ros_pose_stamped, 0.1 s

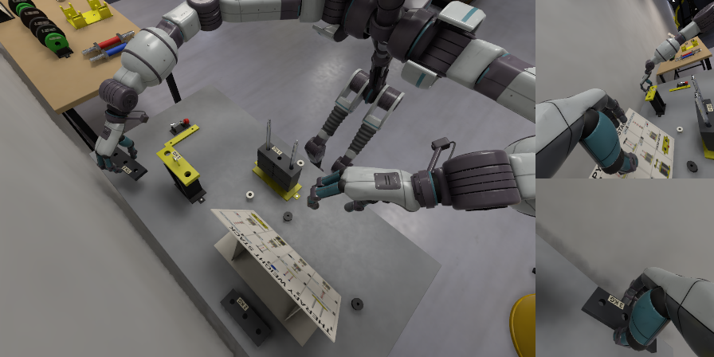R 977 -418 103, 2 -1 -100, 99 15 2, 50, tips 21 22 153, 29 91 154, 5 92 154. L 706 261 383, 18 -24 -95, -59 75 -30, 66, tips 22 -15 153, 30 -101 154, 5 -102 155. Base. Camera 985 303 881, -38 -33 -87, -70 72 3
right_pose: {position: {x: 0.9769, y: -0.4178, z: 0.1026}, orientation: {x: 0.651, y: 0.759, z: 0.003, w: 0.009}}
right_gripper: {position: 0.0495}
right_thumb: {thumb_x: 0.0209, thumb_y: 0.0215, thumb_z: 0.1532}
right_index: {index_x: 0.0293, index_y: 0.0913, index_z: 0.1545}
right_middle: {middle_x: 0.0051, middle_y: 0.0916, middle_z: 0.1545}
left_pose: {position: {x: 0.7058, y: 0.2612, z: 0.3828}, orientation: {x: -0.321, y: 0.935, z: -0.146, w: 0.045}}
left_gripper: {position: 0.0664}
left_thumb: {thumb_x: 0.0215, thumb_y: -0.0147, thumb_z: 0.1531}
left_index: {index_x: 0.0298, index_y: -0.1013, index_z: 0.1542}
left_middle: {middle_x: 0.0054, middle_y: -0.1017, middle_z: 0.1547}
base: {forward: 0.0000, left: 0.0000, turn_left: 0.000}

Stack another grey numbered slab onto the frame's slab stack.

right_pose: {position: {x: 0.9694, y: -0.4082, z: 0.1667}, orientation: {x: 0.600, y: 0.800, z: 0.003, w: 0.009}}
right_gripper: {position: 0.0346}
right_thumb: {thumb_x: 0.0240, thumb_y: 0.0573, thumb_z: 0.1435}
right_index: {index_x: 0.0292, index_y: 0.0663, index_z: 0.1484}
right_middle: {middle_x: 0.0058, middle_y: 0.0786, middle_z: 0.1507}
left_pose: {position: {x: 0.7036, y: 0.2620, z: 0.3834}, orientation: {x: -0.321, y: 0.935, z: -0.146, w: 0.046}}
left_thumb: {thumb_x: 0.0218, thumb_y: -0.0140, thumb_z: 0.1535}
left_index: {index_x: 0.0298, index_y: -0.1010, index_z: 0.1547}
left_middle: {middle_x: 0.0055, middle_y: -0.1010, middle_z: 0.1545}
base: {forward: -0.0001, left: 0.0000, turn_left: 0.000}
